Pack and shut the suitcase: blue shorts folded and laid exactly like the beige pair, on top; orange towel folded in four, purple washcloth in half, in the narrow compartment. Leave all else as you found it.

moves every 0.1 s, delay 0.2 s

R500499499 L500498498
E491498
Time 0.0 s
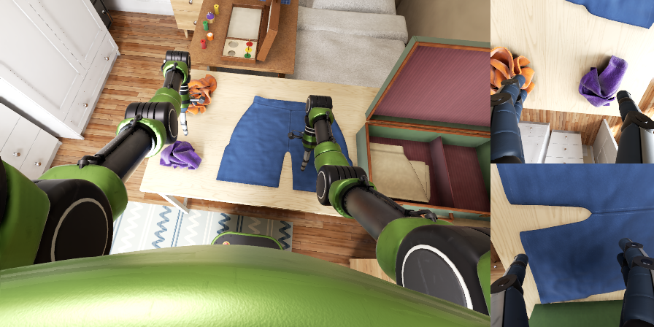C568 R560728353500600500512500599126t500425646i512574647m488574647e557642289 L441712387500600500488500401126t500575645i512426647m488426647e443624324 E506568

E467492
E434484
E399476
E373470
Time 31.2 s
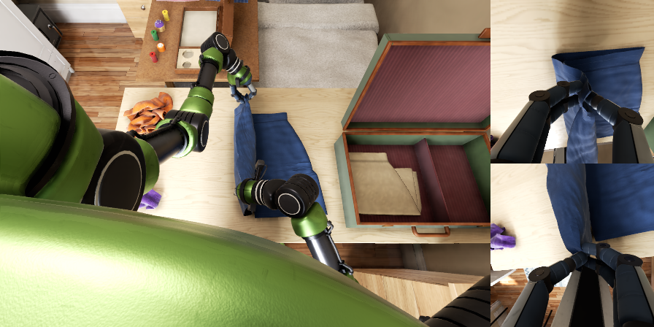C569 R500675291482597519597520488000t500512638i512521645m488521645e563653206 L497702397507598484598490485000t500520643i512506643m488506643e460637324 E522569

R538508499500500501500 L520503498503498503500
R538510499 L520504499503497503500
R537511500500500501500 L520505499504497503500
R537514500499500501500 L520506499504497503500
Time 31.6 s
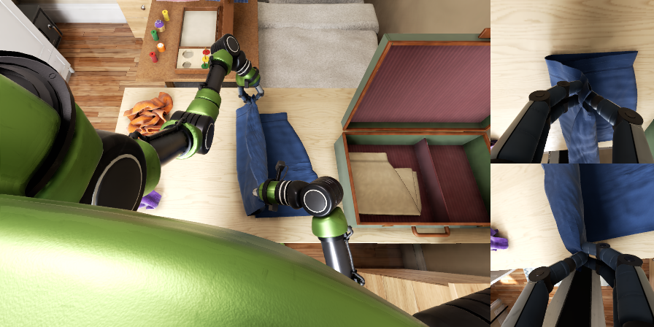C569 R513677292480596519597522488000t500512638i512521645m488521645e560652198 L504703397504599487599494487000t500520643i512506643m488506643e464637323 E522569

R536515500 L519507498504497504500
R535517500499500501500 L519507498504497504500
R534518500 L518508498504496504500
R533520500499500501500 L518509498505496504500
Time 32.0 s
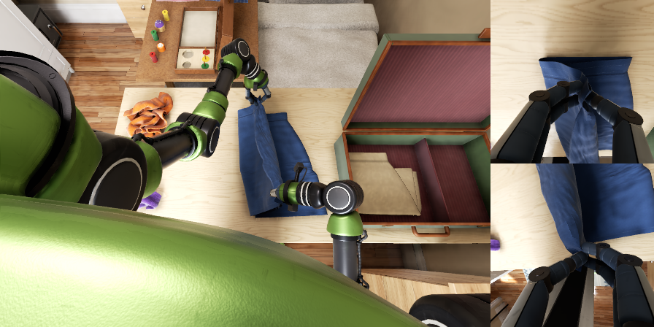C569 R525682292479596518596524488000t500512638i512521645m488521645e553651195 L510706397500600491600499491000t500520643i512506643m488506643e467638321 E522569

R533521500 L518510498505496505500
R531523499498500501500 L517511498506496505500
R530524500 L517511499506496505500
R528526500498500501500 L516512499506496505500
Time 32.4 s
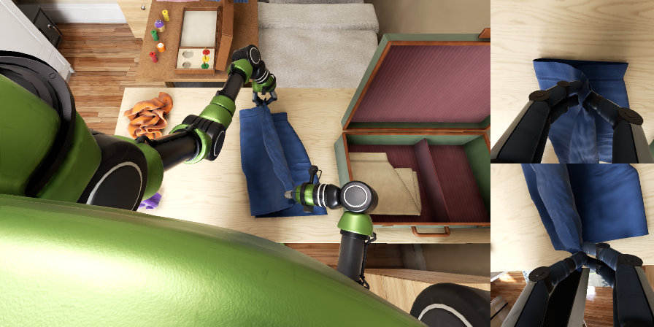C569 R535688292477596517596525488000t500512638i512521645m488521645e547651196 L516708396496600495600504495000t500520643i512506643m488506643e470638320 E522569

R527527500498500500500 L515513498507496505500
R525529499498499500500 L514514498507496505500
R524530499498499500500 L514515497508496505500
R522532499497499500500 L513515498508496506500
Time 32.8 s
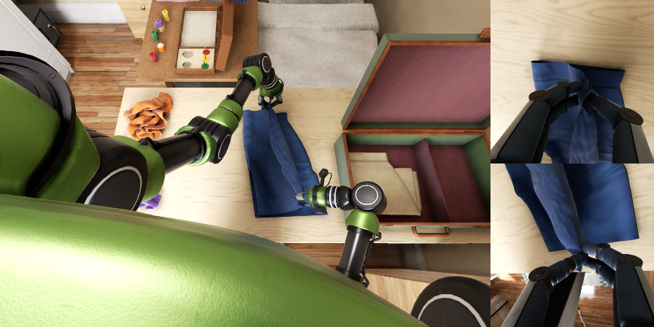C569 R546698292476596515596526487000t500512638i512521645m488521645e543652201 L522713396489599503599511500000t500520643i512506643m488506643e474638318 E522569

R520533500497499501500 L512516498509496506500
R518534500497499501500 L511517498509495506500
R516534500497499500500 L510517498509495506500
R513532500 L508516498508496505500
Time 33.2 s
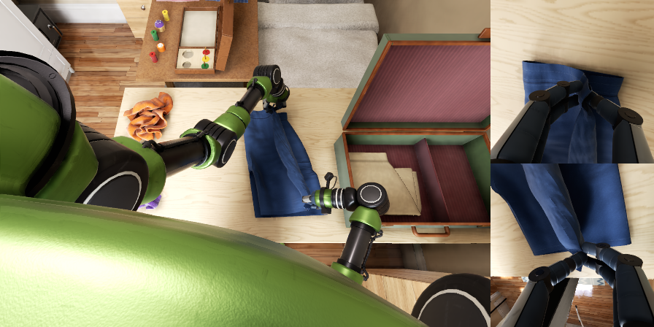C569 R554709292475596512596527488000t500512638i512521645m488521645e543654207 L526719396482598512598517506000t500520643i512506643m488506643e477638316 E522569

R509527500498500500500 L506513498508497505500
R506521499498500500500 L504510498506498504500
R504515499 L502507498505499503500
R502509499 L501504498503499501500
